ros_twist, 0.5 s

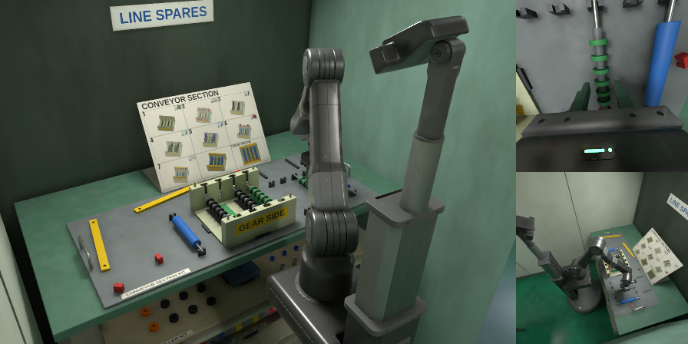R 481 -256 65, 0 0 -100, 8 -100 0, 42. Base. Camera -639 606 873, 76 -42 -49, -48 -88 1

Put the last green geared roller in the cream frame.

twist: {linear: {x: -0.002, y: 0.000, z: -0.059}, angular: {x: 0.00, y: 0.00, z: 0.00}}
gripper: {position: 0.042}
cmd_vel: {linear: {x: 0.000, y: 0.000}, angular: {z: 0.000}}
